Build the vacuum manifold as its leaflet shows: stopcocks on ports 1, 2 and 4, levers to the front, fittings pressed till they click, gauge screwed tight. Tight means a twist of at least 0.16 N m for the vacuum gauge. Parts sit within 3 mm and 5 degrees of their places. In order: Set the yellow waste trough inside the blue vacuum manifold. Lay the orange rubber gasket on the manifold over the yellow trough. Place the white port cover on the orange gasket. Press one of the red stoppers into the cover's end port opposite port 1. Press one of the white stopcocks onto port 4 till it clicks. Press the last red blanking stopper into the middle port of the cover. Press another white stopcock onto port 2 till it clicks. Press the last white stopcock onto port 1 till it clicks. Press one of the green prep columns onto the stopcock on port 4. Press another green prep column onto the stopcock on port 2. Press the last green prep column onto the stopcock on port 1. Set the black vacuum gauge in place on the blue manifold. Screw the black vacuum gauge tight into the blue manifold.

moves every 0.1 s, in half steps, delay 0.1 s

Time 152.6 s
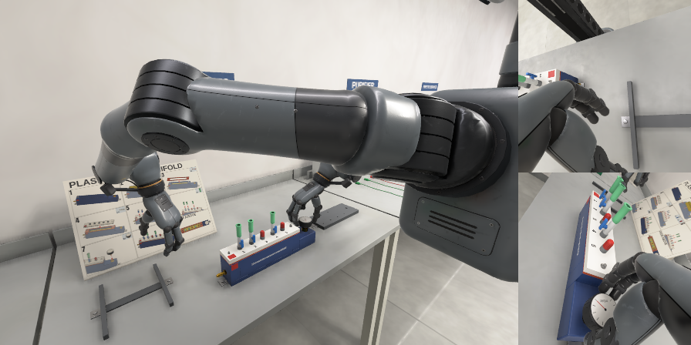C518 R537604429500600500405500469053t517512624i527581624m506582625r487540567e637512448 L429593384461590522416456531072t517498624i528409625m506409625r487459567e475506321

R500498502500452498500
R500500498500440498500e494554501
R502500498498424498500
R502500500498408498500
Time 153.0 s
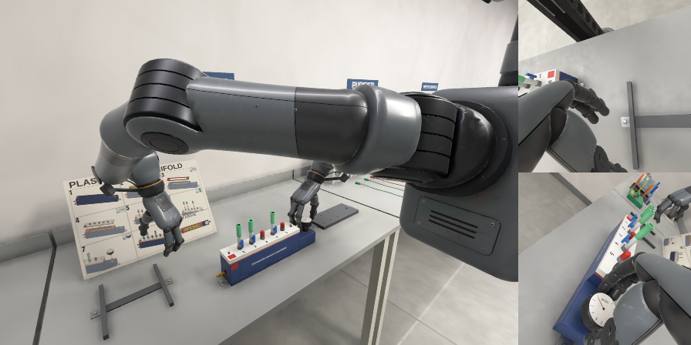C518 R538604429500600502428501431053t517512624i527581624m506582625r487540567e634520447 L429593384461590522416456531072t517498624i528409625m506409625r487459567e475506321

R498498500498398500500e430550483
R498500498498392500500
R498500498498390498500e402522465
R500500500500392498500
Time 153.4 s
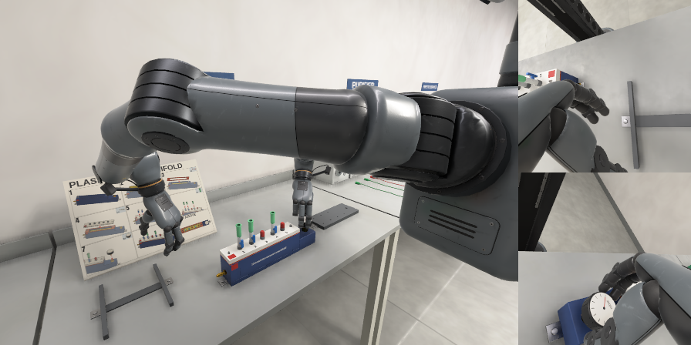C518 R537604429498600500498499400053t517512624i527581624m506582625r487540567e617528443 L429593384461590522416456531072t517498624i528409625m506409625r487459567e475506321

R500498502500392498500e400498452
R500498502503394496500
R500498500503400496500e428492452
R500500500502428498500
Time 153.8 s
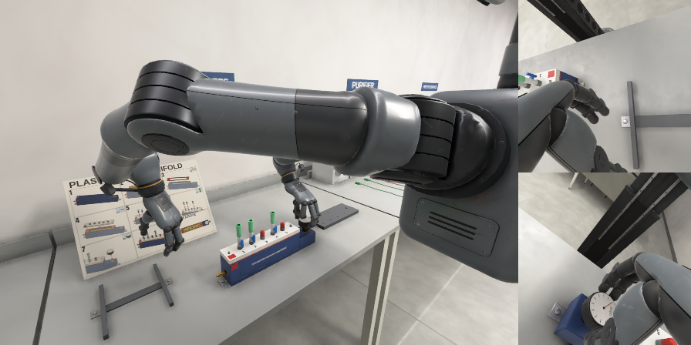C518 R537603429499600498569499428053t517512624i527581624m506582625r487540567e599528433 L429593384461590522416456531072t517498624i528409625m506409625r487459567e475506321

R500500502502466498500
hold
hold
hold
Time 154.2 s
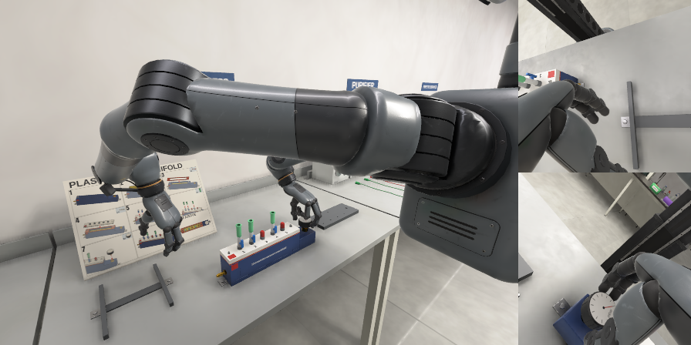C518 R537603429499600498579499439053t517512624i527581624m506582625r487540567e597528431 L429593384461590522416456531072t517498624i528409625m506409625r487459567e475506321

hold
R500500500502502500500t500503500i500497500m500496499
Rt500505500i500495500m500495499
R502500500500504500500m500495500
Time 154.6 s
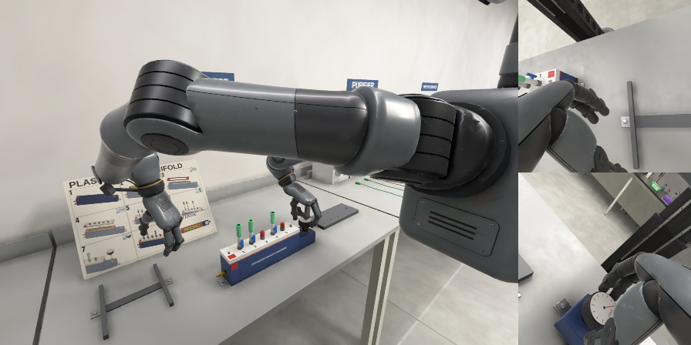C518 R537604429499600499578500438049t517514624i527579625m506579624r487540567e597528431 L429593384462590522416456531072t517498624i528409625m506409625r487459567e475506321

Rt500504500i500499500m500495500
R500500500500504500500t500504500i500501500m500495500
R500500500500508500500t500504500m500501500
R500500500500536500500t500504500m500501500
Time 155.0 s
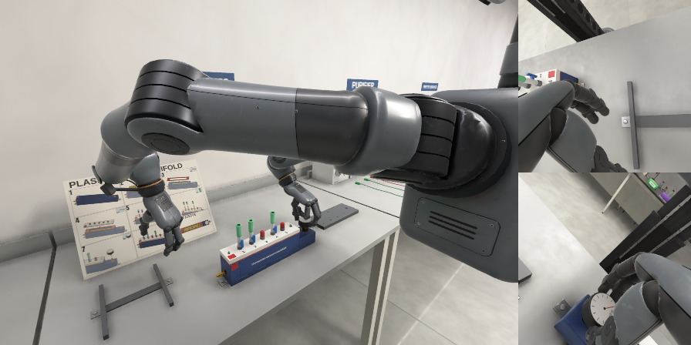C518 R537604429499600499576500435043t517519624i526579625m506576625r487540567e597528432 L429593384461590522416456531072t517498624i528409625m506409625r487459567e475506321

R500500500500570500500t501500500i500499500m500499500e538500528
R504502503500592500500t501507499i500495500m500495499r500500499
R506500503500602502500t502515497i499492499m500491498r500500497e581494549
R506500501500608502500t502520495i499490499m500490497
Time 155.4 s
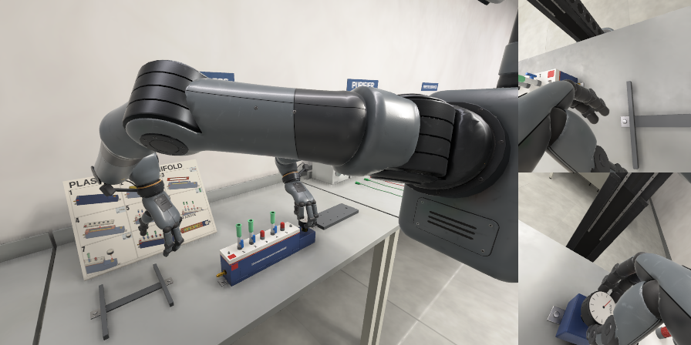C518 R537604429499600500523500403039t516521623i526577625m506575624r487540566e609527439 L429593384462590522415456531072t517498624i528409625m506409625r487459567e475506321

R504500499500608500500r500500497e599482542
R504500499500606500500t503520495i499489498m500489497r500500497
R505500497500606502500r500500497e587460526
R505500497500598502500r500500497
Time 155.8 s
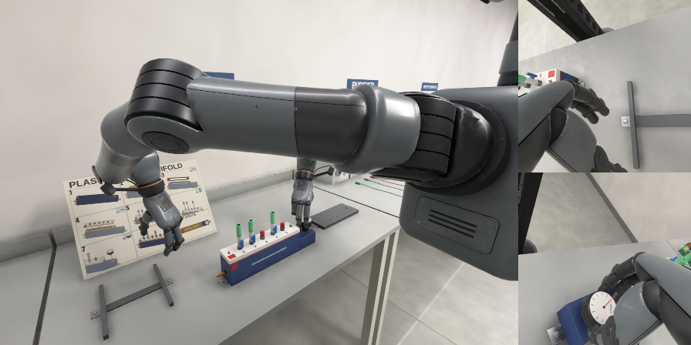C518 R537604429500600501447501415038t516521623i526576624m506574624r487540562e629522447 L429593384462590522416456531072t517498624i528409625m506409625r487459567e475506321

R502500498500588502500t503521495i499490499m500490498r500500497e533428507
R502500498500568502500
R501500496500546502500m500491498r500501497
R500500498500536500500e476428486
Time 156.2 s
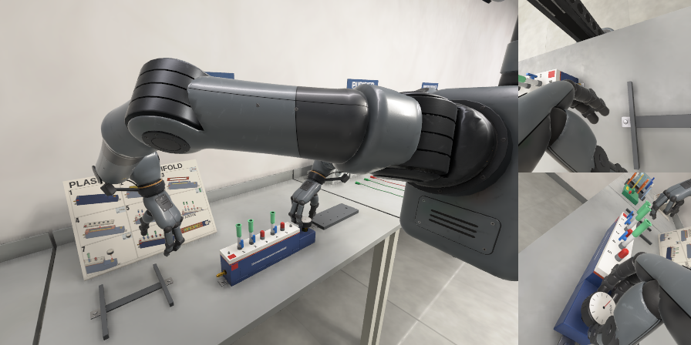C518 R537604429500600501412500453038t516521623i526576625m506573624r487541559e633508447 L429593384461590522416456531072t517498624i528409625m506409625r487459567e475506321

R500500500500534500500e481450489
R501500496500532500500t504521495r500501499
R501500494500530500500
R501500496500530502500
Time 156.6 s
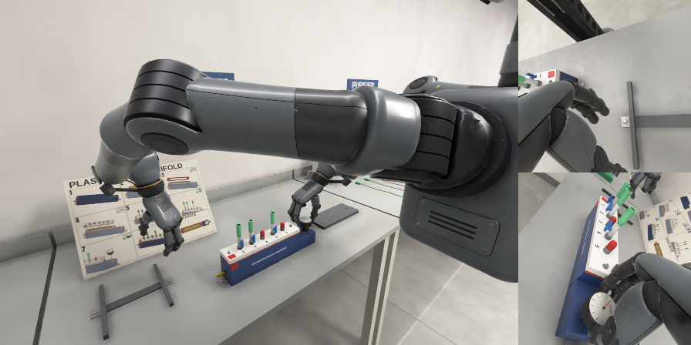C518 R538604429501600501403501475038t516521623i526576625m506573624r487542557e634506447 L429593384462590522416456531072t517498624i528409625m506409625r487459567e475506321

R501500496500542502500
R499502494500568500500
R499500494500590500500
R499500496500602502500e498588490
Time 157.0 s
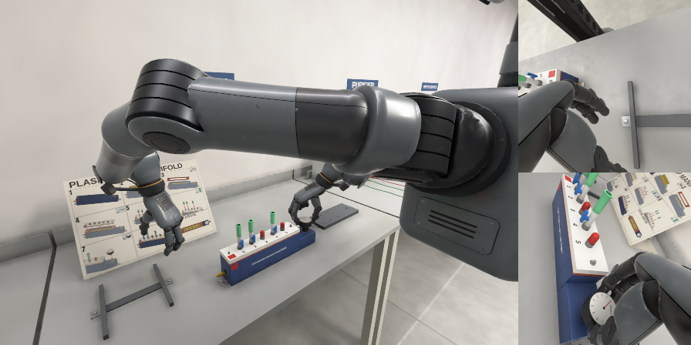C518 R538604429501600500402501522038t516521623i526576625m506573625r487542557e643525448 L429593384461590522416456531072t517498624i528409625m506409625r487459567e475506321

R497500495502606502500
R495498495502608500500e442560485
R494498497502604500500
R494498497502600500500e421540476
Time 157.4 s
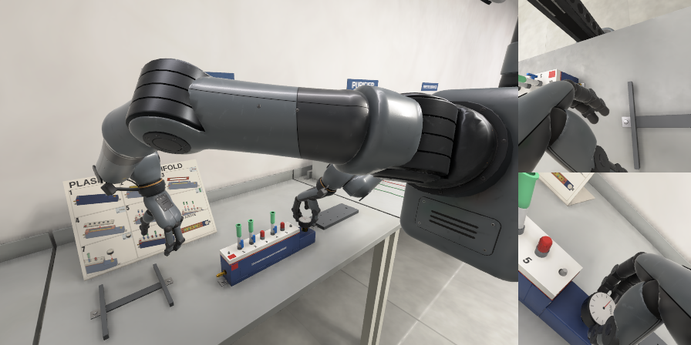C518 R538604429500600499446501584038t515520623i526576625m506573625r487542557e634539444 L430593384461590522416456531072t517498624i528409625m506409625r487459567e475506321

R494498499502582500500e429524477
R494498499502544500500
R496496499500514500500
hold
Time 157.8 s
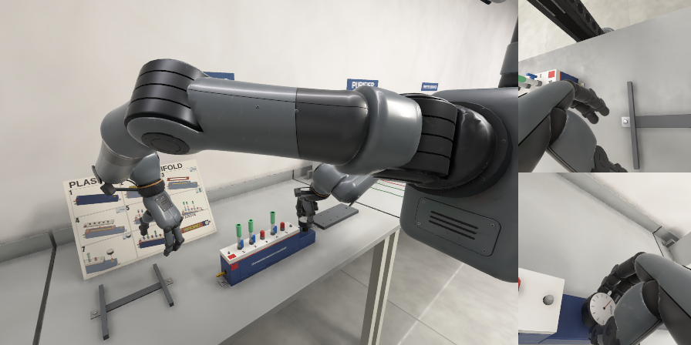C518 R538604428499600500482500598038t515521623i526576625m506574625r487542557e625543441 L429593384461590522416456531072t517498624i528409625m506409625r487459567e475506321

Rt506522495r500501500
R498500500
hold
hold
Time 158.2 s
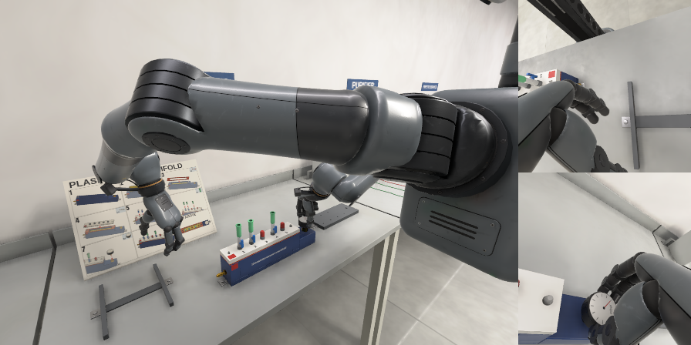C518 R538604428499600500482500598038t516521623i526576625m506574625r486543557e625543441 L429593384461590522416456531072t517498624i528409625m506409625r487459567e475506321

hold
R496498499500502500500t504515497i499493499m500493498
R494498501t501504500i500498500m500498500
R494498501500502498500t500499500i500501500m500501500
R494498499500496498500t500499500i500502500m500502500
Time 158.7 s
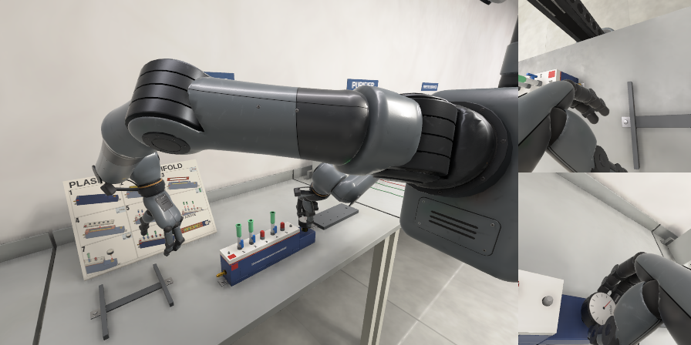C518 R538604429499600500483500599039t515519624i526576625m506574625r486543557e624543441 L430593384461590522416456531072t517498624i528409625m506409625r487459567e475506321

R496498499500458498500t501499500i500503500m500502500
R498500502500418498500t501499500i500503500m500502500e560456528
R504500503500396498500t501494500i501506500m500506500r500499502
R506502501498390498500t501494500i500504500r500499505e577442524
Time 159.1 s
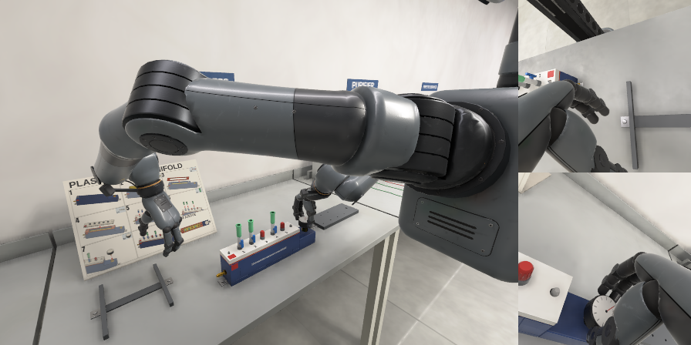C518 R537604428500600500446500584045t516516624i526579625m506577625r486543557e634536445 L429593384462590522415456531072t517498624i528409625m506409625r487459567e475506321

R506502503498388500500t501494500i500501500r500499505 L502500502
R504500503498390500500t501498500m500501500r500499505e539430512 L500500502
R502500502498396500500r500499505
R500498500498406500500t500501500r500499504 L498500498
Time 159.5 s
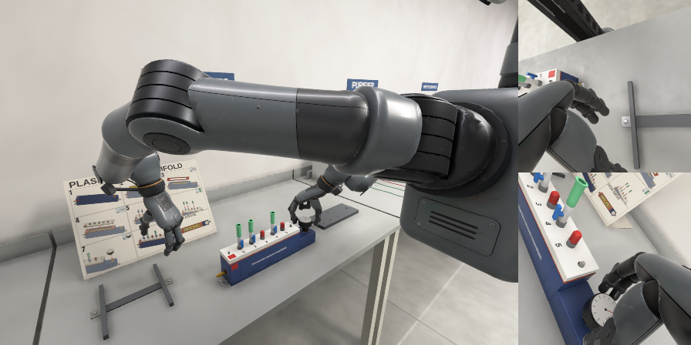C518 R538604428501600501402501518055t517511624i527582625m506582625r487541563e642521448 L429593384461590522416456531072t517498624i528409625m506409625r487459567e475506321

R500498502500432500500r500499503
R499496504500460502500e447416488
R499498504498474500500e448428484
R499498504500476498500e445434479
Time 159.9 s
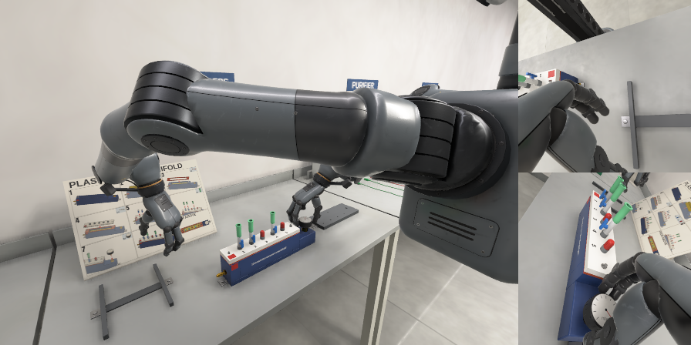C518 R538604428500600500404500474054t517511624i527581625m506582625r487540566e632503446 L429593384461590522416456531072t517498624i528409625m506409625r487459567e475506321

R499500504500476498500e458460483
R500500502500474500500
R501500494500470500500
R504500501500456498500
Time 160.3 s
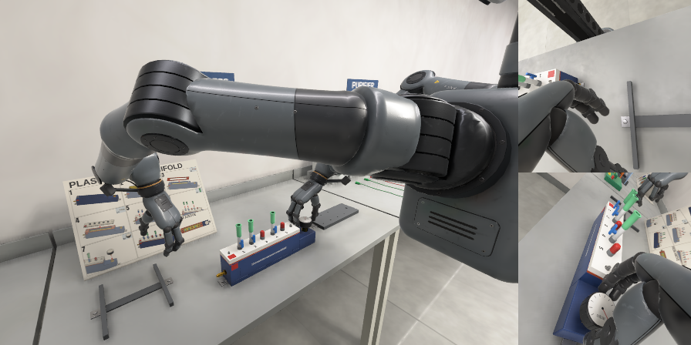C518 R537604429500600501410500456054t517511624i527581625m506582625r487540566e630504446 L429593384462590522415456531072t517498624i528409625m506409625r487459567e475506321

R502500502500436498500e509586509
R502500500498418500500
R498500498498402500500e451566488
R496500499500392498500
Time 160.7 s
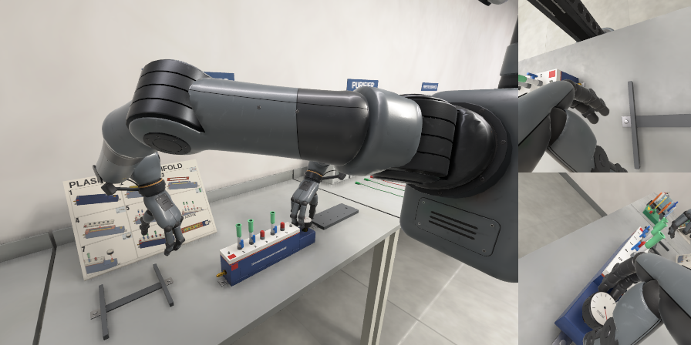C518 R538604429499600501443500417054t517511624i527581625m506582625r487540566e628521446 L430593384461590522416456531072t517498624i528409625m506409625r487459567e475506321

R496500499500390498500
R500502500500388498500e397524460
R500498502500388498500
R498498502500392498500e407496447
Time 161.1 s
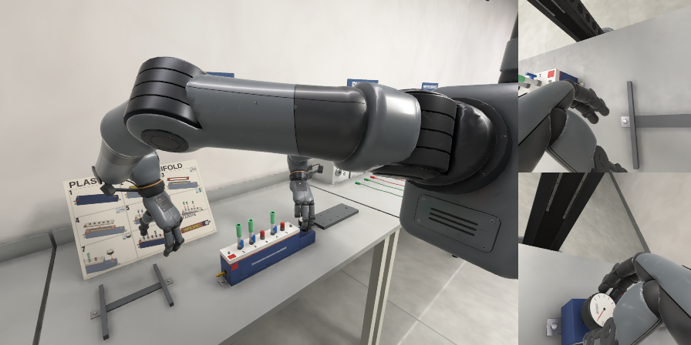C518 R537604429498600499523500403054t517511624i527581625m506582625r487540566e608527438 L429593384461590522416456531072t517498624i528409625m506409625r487459567e475506321

R496498499502396498500
R498498500504418499500
R500498502504458499500
R501500504502488498500
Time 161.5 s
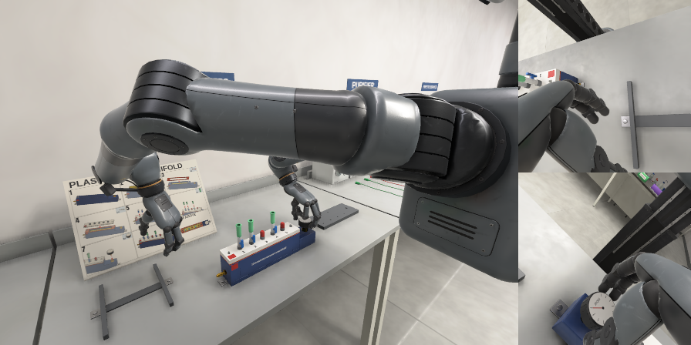C518 R537603428499600498578500437054t517511624i527581625m506582625r487540566e597527431 L429593384462590522416456531072t517498624i528409625m506409625r487459567e475506321

hold
hold
hold
hold
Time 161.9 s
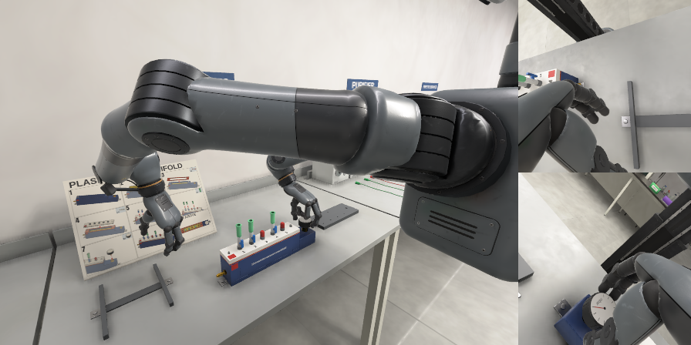C518 R537604429499600498579499438054t517511624i527581625m506582625r487540566e596527431 L429593384461590522416456531072t517498624i528409625m506409625r487459567e475506321

hold
Re506514501
Rt500502500i500499500m500498500e510524502
Rt500505500i500495500m500494500
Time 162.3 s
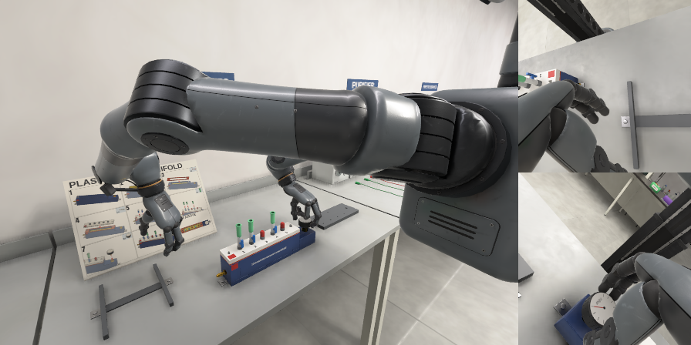C518 R537604429500600498579499438054t517511624i527581625m506582625r487540566e597529431 L429593384462590522416456531072t517498624i528409625m506409625r487459567e475506321

R500500500500502500500
R500500500500504500500t500505500i500495500m500494500
Rt500504500i500499500m500499500
R500500500502502500500t500504500
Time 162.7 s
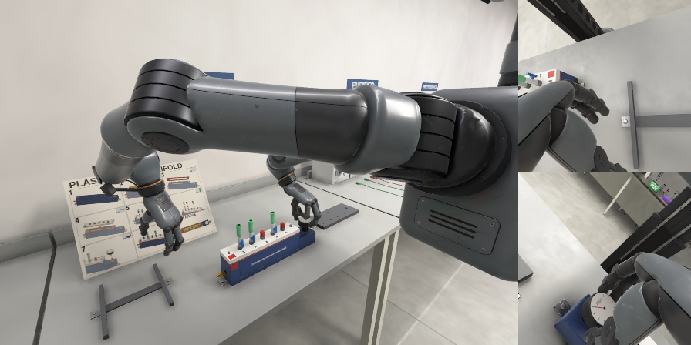C518 R537604429500600498578499437044t517517624i526577625m506577625r487540566e598530431 L429593384461590522416456531072t517498624i528409625m506409625r487459567e475506321

R500500500502506500500t500504500 L500500500
R500500500500532500500t500504500
R500500500500566502500t500500499i500499500m500498500
R502502500500590502500t500506499i500495499m500495499
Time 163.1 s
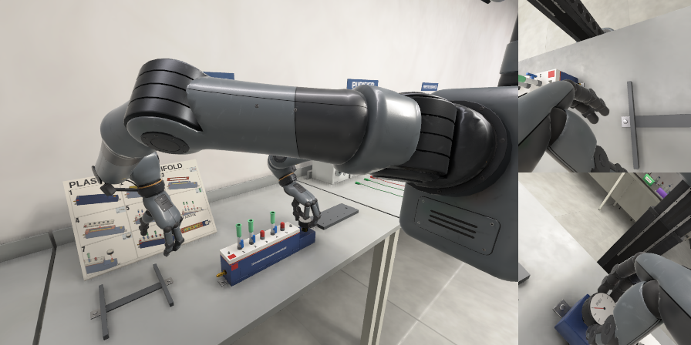C518 R537604429499600499566500425041t517520624i526578625m506577625r487540566e602531434 L429593384462590522416456531072t517498624i528409625m506409625r487459567e475506321

R504502501500604500500t501514497i499490498m500492497r500500497
R504500501500608500500t502521496i499487498m500489497
R502500500500610502500t503521495i499489498m500491497r500500497
R502500498500610502500i499489498r500500497e608490535
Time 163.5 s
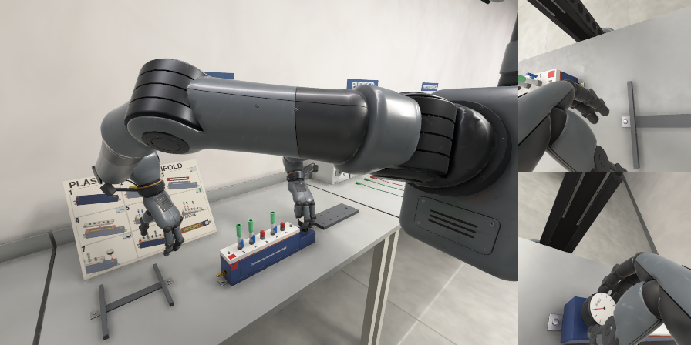C518 R537604429500600501495501400038t516521623i526576625m506574624r487540564e621533443 L429593384462590522416456531072t517498624i528409625m506409625r487459567e475506321

R502502498500610502500r500500497
R502502498500600502500r500500497
R502502498500588502500e561464512
R500502498500576502500m500491498r500501497
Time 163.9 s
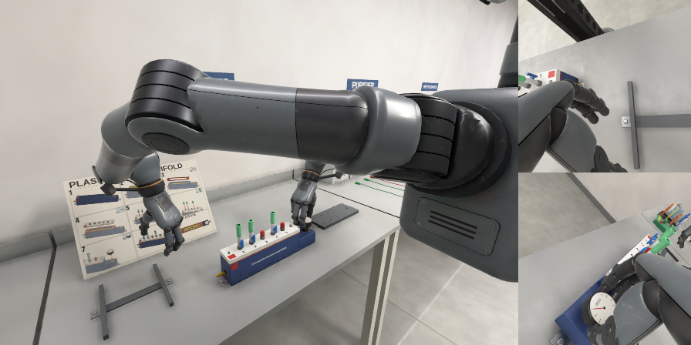C518 R537604429500600501426501433038t517521623i526576624m506574624r487540560e639527447 L429593384461590522416456531072t517498624i528409625m506409625r487459567e475506321

R500500498500566502500
R500500498500562500500
R499502496500566500500r500501498
R499502496502576500500
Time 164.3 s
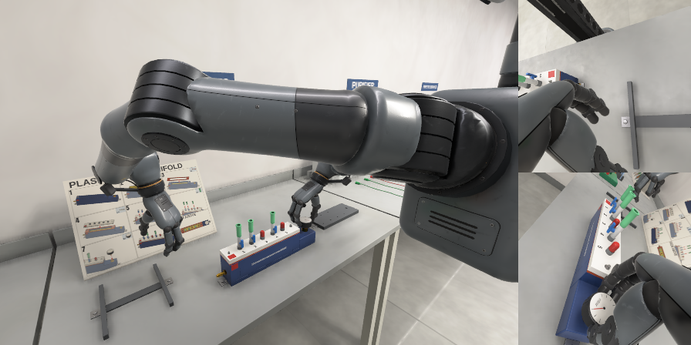C518 R538604429501600500403501477038t517521623i526576624m506574624r487541558e645527447 L429593384462590522416456531072t517498624i528409625m506409625r487459567e475506321

R499500496502590502500
R499500496502600502500
R497500495502602502500
R496498497502588502500
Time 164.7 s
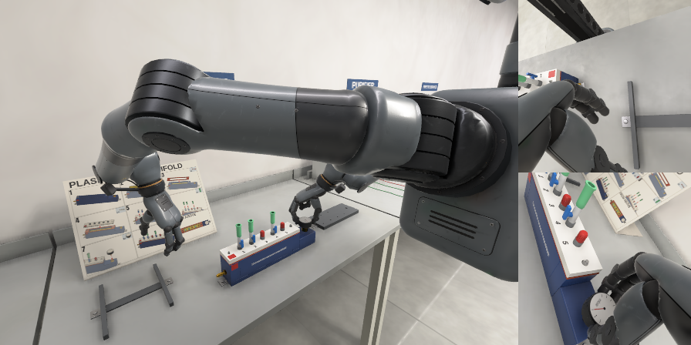C518 R538604429501600499410501543038t516521623i526576624m506574624r487542556e645545443 L429593384461590522416456531072t517498624i528409625m506409625r487459567e475506321

R496498497502566500500
R496498497502552500500e459524488
R496498497502548500500
R496498499502546500500t505521495r500501500
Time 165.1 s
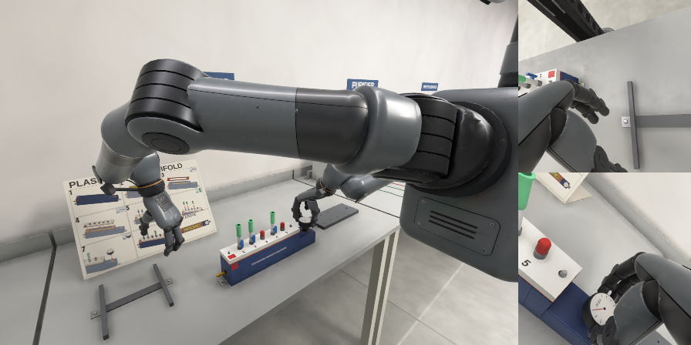C518 R538604429500600499441500581038t516521623i526576624m506574625r487542556e638552439 L429593384461590522416456531072t517498624i528409625m506409625r487459567e475506321

R496498499502546498500e457512487
R496498499502546498500
R496498499502544500500
R496498499500532500500e472512487
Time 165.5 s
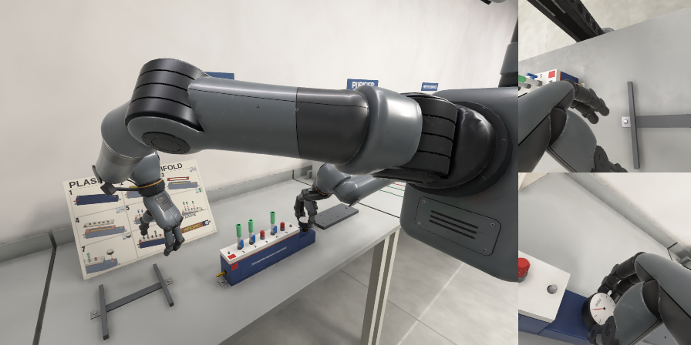C518 R538604429500600499472500596038t516520623i526576624m506574625r486543556e630556436 L429593384461590522416456531072t517498624i528409625m506409625r487459567e475506321

hold
hold
R496498499502502500500
R496498499502516500500
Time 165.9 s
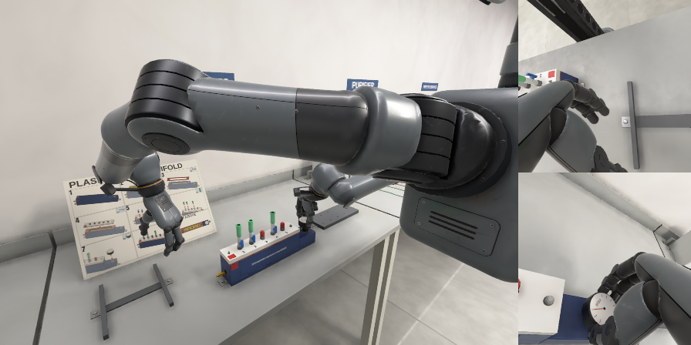C518 R538604429500600499482501598038t516521623i526576624m506574625r486543556e628557435 L429593384461590522416456531072t517498624i528409625m506409625r487459567e475506321

R496496499502530498500
R496496499500540498500
R496498499500542500500
R496496499502542500500e464504482
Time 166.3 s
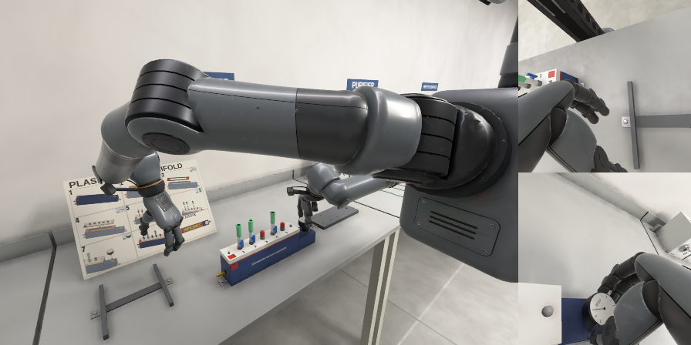C518 R538604429500600499505501600038t515521623i526576624m506574625r486543556e622561431 L429593384461590522416456531072t517498624i528409625m506409625r487459567e475506321

R498496500502538500500e461468506
R498498502502524498500t507521495e472462514
R498496502500508498500
hold
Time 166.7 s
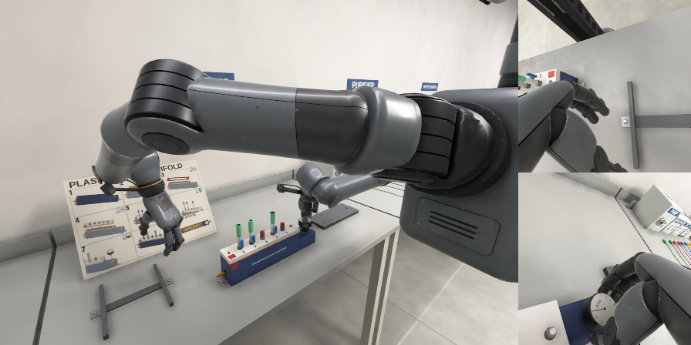C518 R537604428499600500526500596038t514521623i526576624m506575625r486543556e617556432 L429593384461590522416456531072t517498624i528409625m506409625r487459567e475506321

hold
Rt507516497i499492499m500493498
R498494502t502506500i500497500m500498500e493486505
Rt500499500i500501500m500501500e493480509
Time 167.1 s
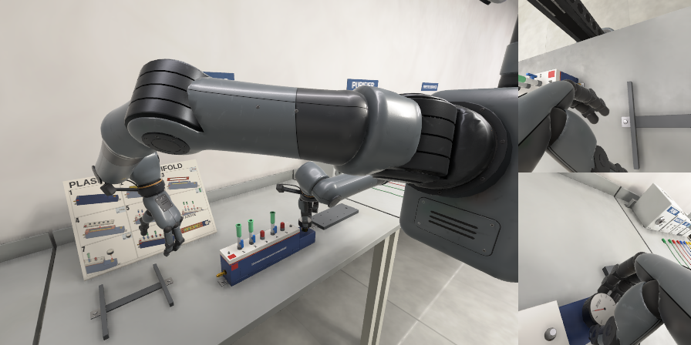C518 R537604428499600499526501597038t515521623i526576624m506575625r486543556e617555432 L429593384461590522416456531072t517498624i528409625m506409625r487459567e475506321

R498494502t500499500i500501500m500501500e493482509
R500492500t500499500i500502500m500502500e493482507
R500490500t500499500i500503500m500502500e495480509
R500478500t501494500i501506500m500505500r500499502e494470513
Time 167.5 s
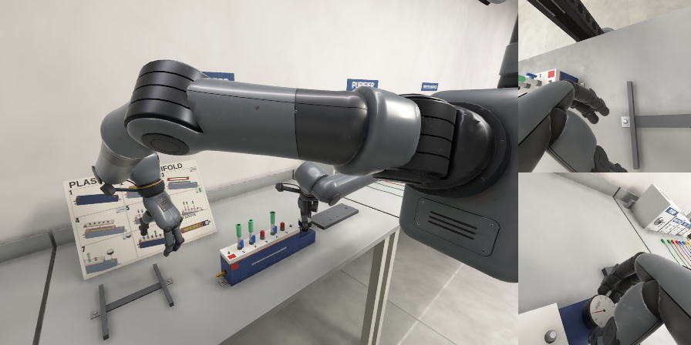C518 R537603429499600500527500596043t514518624i526577625m506577625r486543556e616551434 L429593384461590522416456531072t517498624i528409625m506409625r487459567e475506321

R502462500500498500500t502494500i500504500r500499505e495460517
R504444501502484500500i500502500r500497506e506454523
R504436503502466500500t502498500r500498506e524456528
R507438505502446502500r500499505e547450536
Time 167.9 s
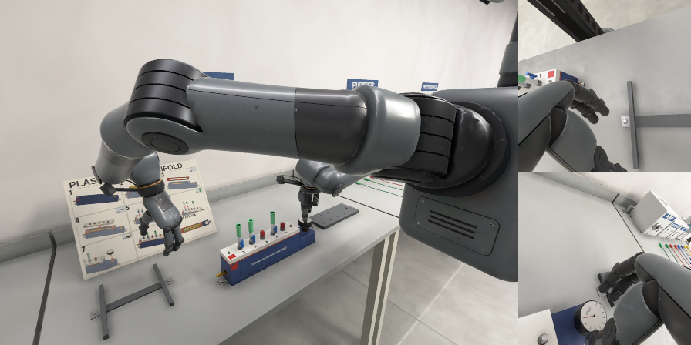C518 R537594429499600501518500598053t516512624i527582625m506581625r487541562e618542439 L429593384462590522416456531072t517498624i528409625m506409625r487459567e475506321

R511448506504430503500r500500504
R513458508506420503500
R513464508508416503500
R513470508508414503500e598450519
